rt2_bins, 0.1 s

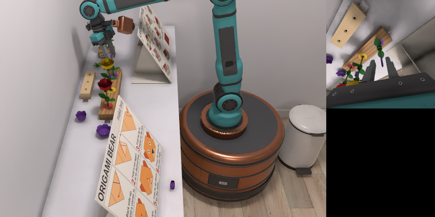R 573 -273 150, -15 30 -94, -89 -46 0, 29. Base. Camera 1110 989 1048, -40 -62 -67, -84 55 0

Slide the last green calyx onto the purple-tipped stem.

0 129 125 132 125 127 127 185 128 128 128
